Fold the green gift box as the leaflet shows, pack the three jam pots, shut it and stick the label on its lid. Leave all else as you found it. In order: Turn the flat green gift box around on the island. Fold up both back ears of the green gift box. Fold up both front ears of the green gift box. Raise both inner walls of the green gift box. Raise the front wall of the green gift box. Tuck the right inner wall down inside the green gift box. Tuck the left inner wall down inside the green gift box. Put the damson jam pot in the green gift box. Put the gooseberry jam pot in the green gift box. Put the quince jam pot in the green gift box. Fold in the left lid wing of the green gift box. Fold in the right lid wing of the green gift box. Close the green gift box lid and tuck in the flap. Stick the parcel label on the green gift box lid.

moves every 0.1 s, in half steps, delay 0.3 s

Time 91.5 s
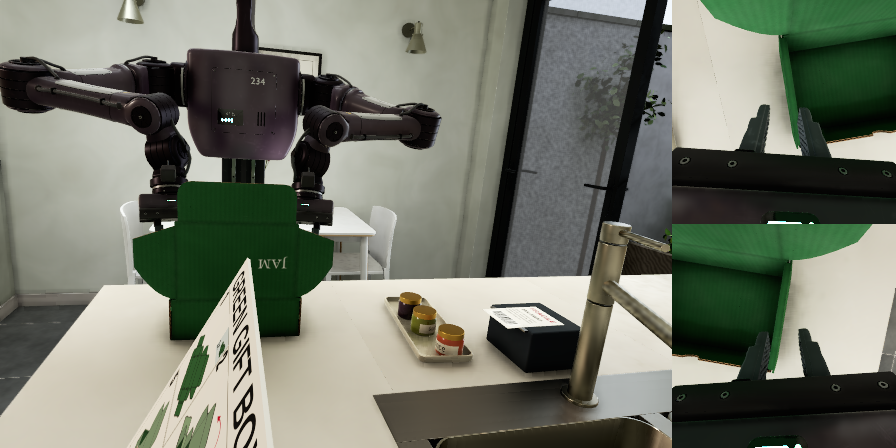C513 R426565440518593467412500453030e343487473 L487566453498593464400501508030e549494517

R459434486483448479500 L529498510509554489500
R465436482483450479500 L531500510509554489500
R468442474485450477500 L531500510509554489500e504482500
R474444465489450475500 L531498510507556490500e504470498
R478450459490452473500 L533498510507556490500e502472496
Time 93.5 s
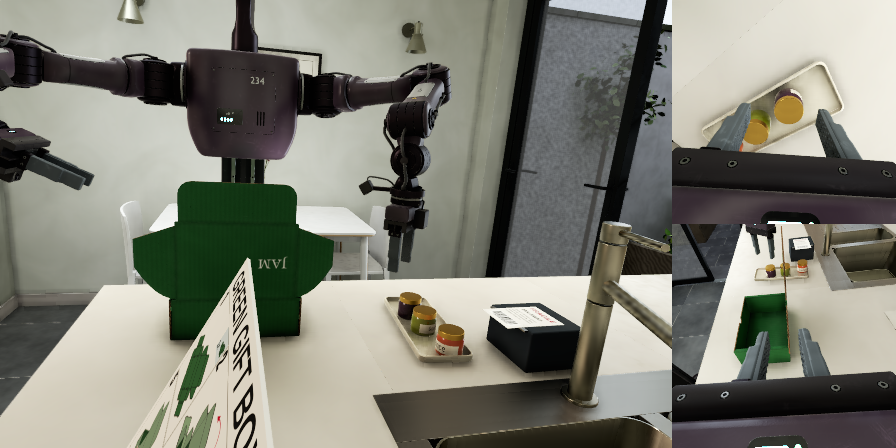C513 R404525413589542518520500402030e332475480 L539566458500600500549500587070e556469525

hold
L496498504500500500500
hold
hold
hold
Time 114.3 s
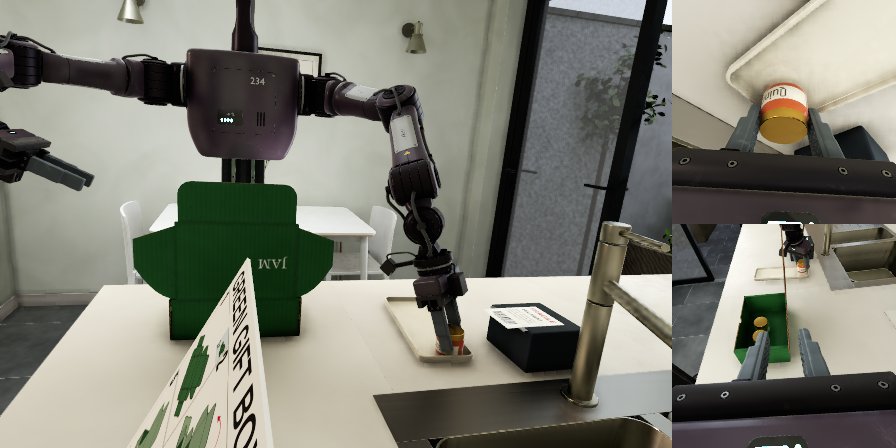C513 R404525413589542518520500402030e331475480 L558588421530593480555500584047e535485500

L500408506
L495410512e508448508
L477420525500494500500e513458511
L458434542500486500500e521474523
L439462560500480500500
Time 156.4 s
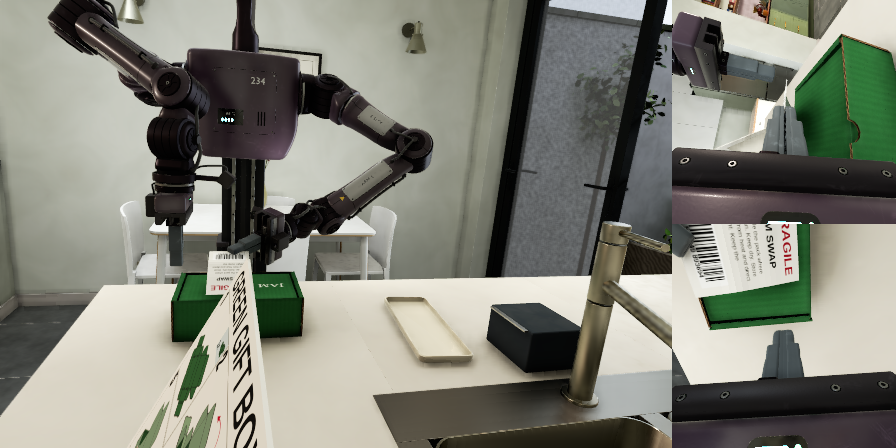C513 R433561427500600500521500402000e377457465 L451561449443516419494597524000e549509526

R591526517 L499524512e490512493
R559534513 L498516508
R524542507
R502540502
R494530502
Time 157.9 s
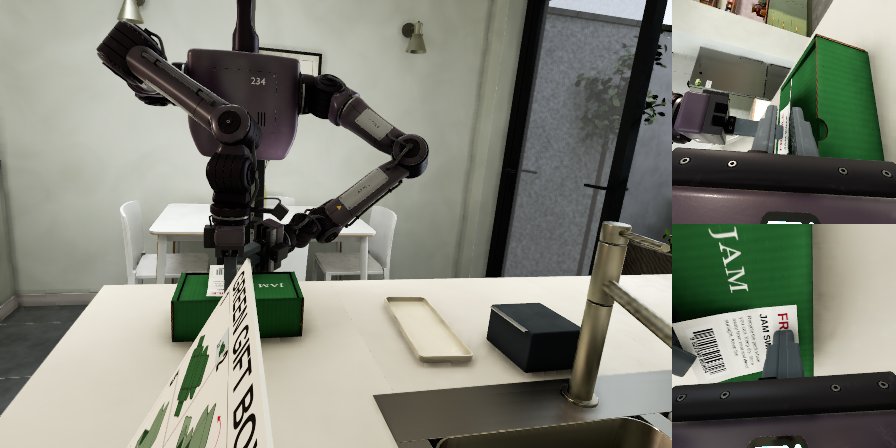C513 R456574430500600500521500402000e398469465 L451568451443516419494597524014e547512526

L516492535
R498504504 L520488537500500500540
R496488508 L536476534498500500540
R495472516 L554464529498500500540e540452542
R492470531 L562456528500502500540e543442556
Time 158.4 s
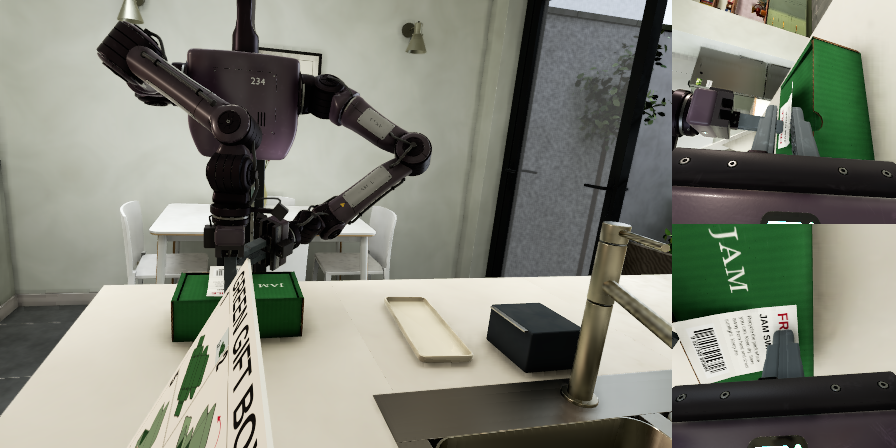C513 R456574430500600500521500402000e399469465 L454567457443517419494597524014e550511530

R487486545 L562454530500500500540e540446572
R486504541 L562456530500500500537e533450580
R492518527 L562456528e527444579
R495526512 L564458526
R496526506 L558462525
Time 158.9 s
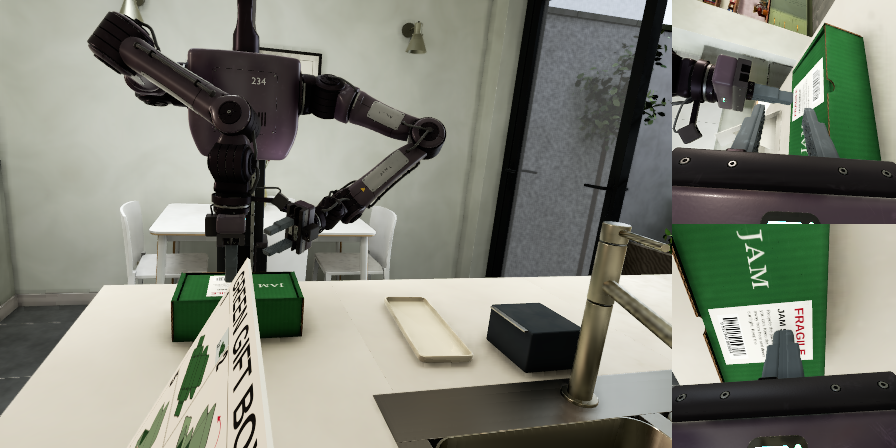C513 R455570436500600500521500402000e394465464 L468558465443516419494597524047e560499545

R496514502e510504501 L535476516
R496504504
R496486508 L498498500
R495470516
R490470533 L496498502
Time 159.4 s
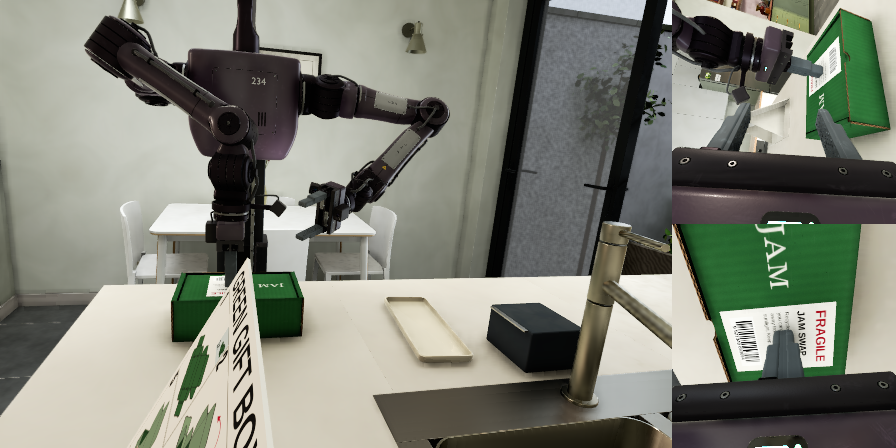C513 R454574439500600500521499402000e393467464 L484548471443517419495597524069e565486565

R487484549
R488504543
R492520527
R495528512
R496526506
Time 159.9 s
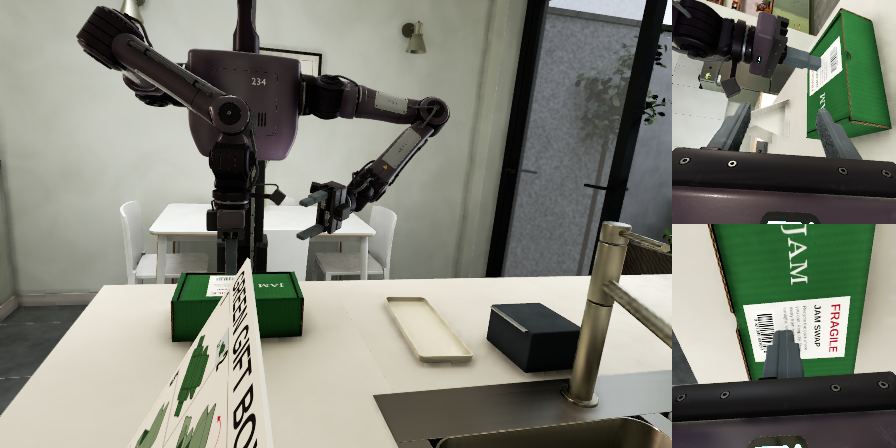C513 R453570444500600500521500402000e389463464 L484548471443516419494597524069e565486565

R498516504
hold
hold
hold
hold
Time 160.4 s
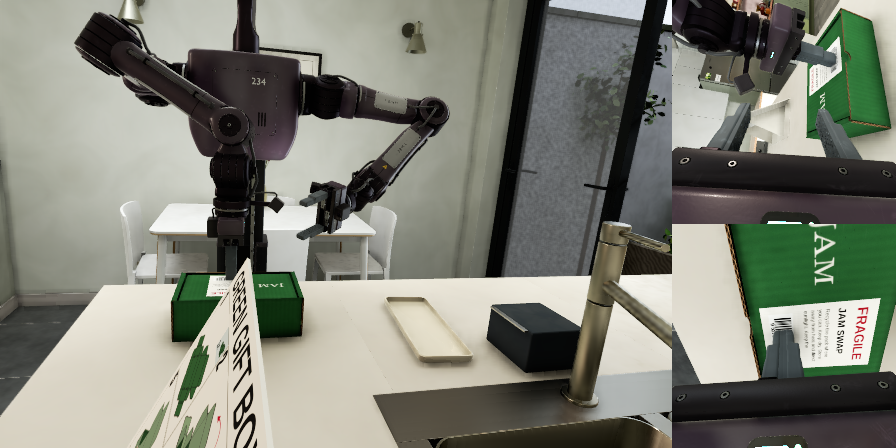C513 R452575449500600500521500402000e389466464 L484548471443516419494597524069e565486565

hold
R488466503500500500540
R474428503500500500540e470452506
R448420503500500500540e446442509
R420436507502500500540
R408446507502500500540
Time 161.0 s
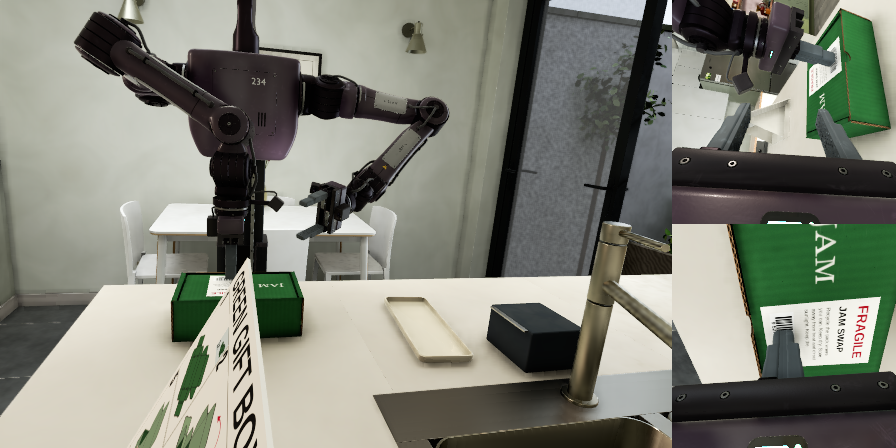C513 R451572449500600500522500402000e388465464 L484548471443516419494597524069e565486565

R406448505500500500540
R408450505500500500540
R416454507500500500532e424472532
R448472505
R482490503
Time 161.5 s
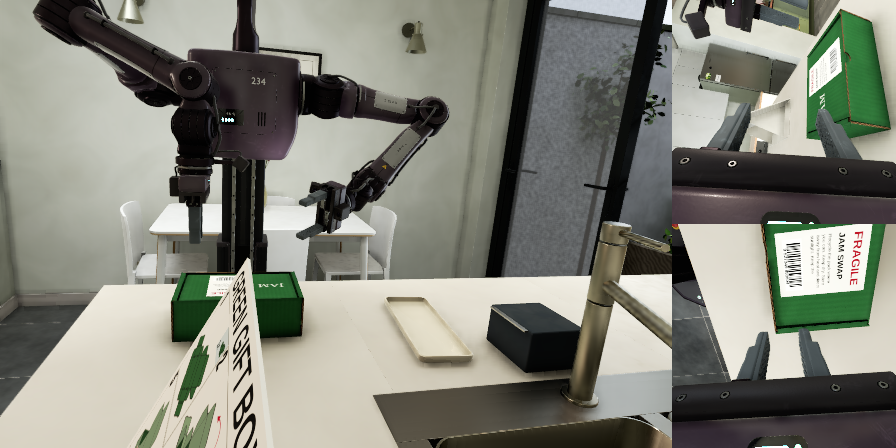C513 R431555450500600500521500402038e366453468 L483548471443516419494597524069e565486565

hold
hold
hold
hold
hold
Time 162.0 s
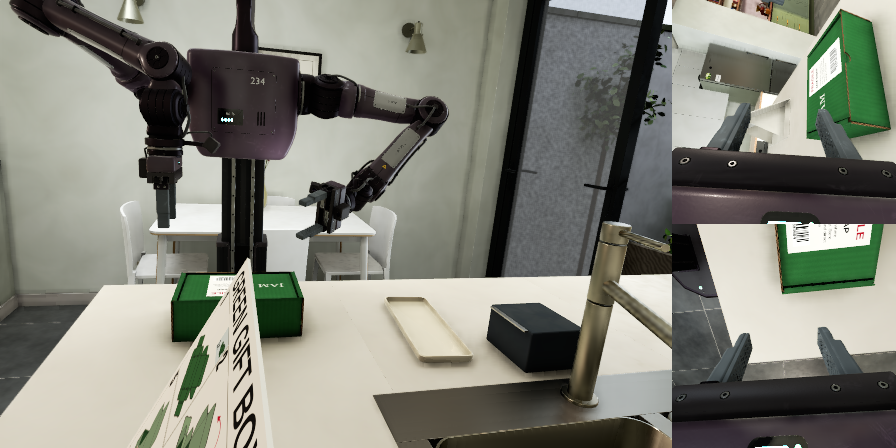C513 R420548451501600500522500402070e355449473 L483548471443516419494597524069e565486565

hold
R498498502
hold
hold
hold
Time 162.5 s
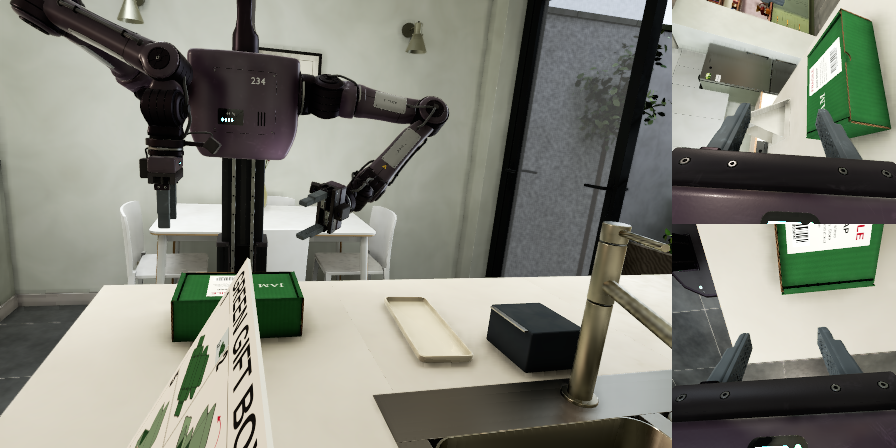C513 R420549451500600500521500402070e355449472 L483548471443516419494597524069e565486565

hold
hold
hold
hold
hold
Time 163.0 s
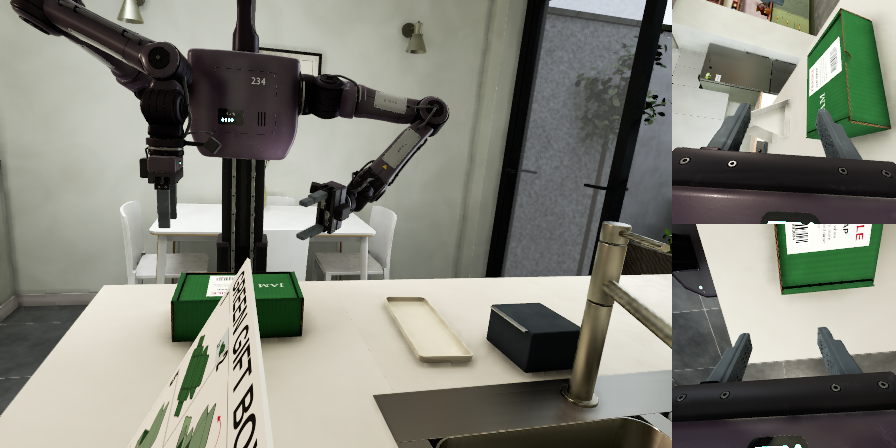C513 R420548451500600500521500402070e355449473 L484548471443516419494597524069e565486565

hold
hold
hold
hold
hold
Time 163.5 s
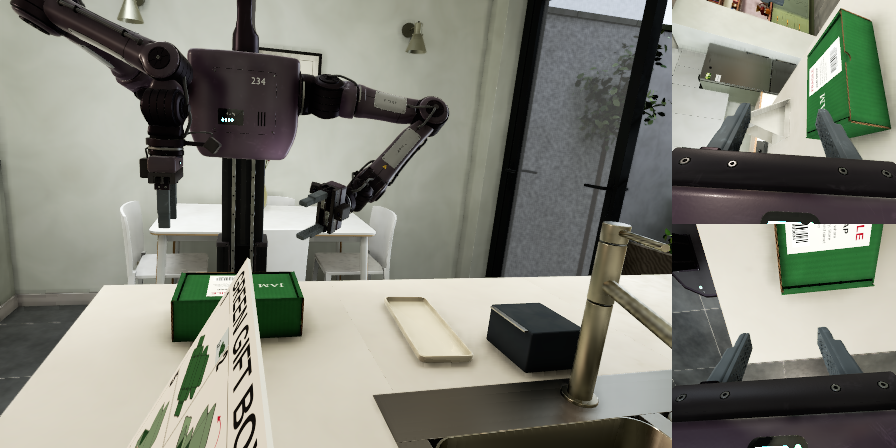C513 R420548451500600500521500402070e355449473 L484548471443516419494597524069e565486565

done
